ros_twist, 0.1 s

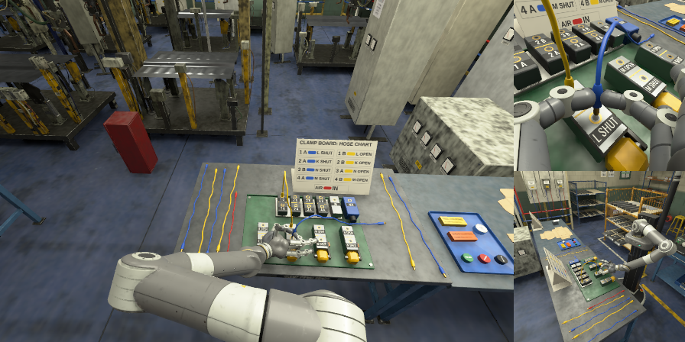R 475 -134 101, 43 -83 -34, -87 -49 9, 5, tips 0 -17 159, 30 95 176, 0 11 160, -30 94 176. Base. Head -13 45. Camera 19 138 992, 69 -16 -71, -22 -97 0

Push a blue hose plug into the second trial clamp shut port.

twist: {linear: {x: 0.003, y: -0.005, z: -0.030}, angular: {x: 0.00, y: 0.00, z: 0.00}}
gripper: {position: 0.000}
thumb: {thumb_x: 0.000, thumb_y: -0.010, thumb_z: 0.005}
index: {index_x: 0.000, index_y: 0.000, index_z: 0.000}
middle: {middle_x: 0.000, middle_y: 0.010, middle_z: 0.010}
ring: {ring_x: 0.000, ring_y: 0.000, ring_z: 0.000}
cmd_vel: {linear: {x: 0.000, y: 0.000}, angular: {z: 0.00}}
head: {pan: 0.00, tilt: 0.00}
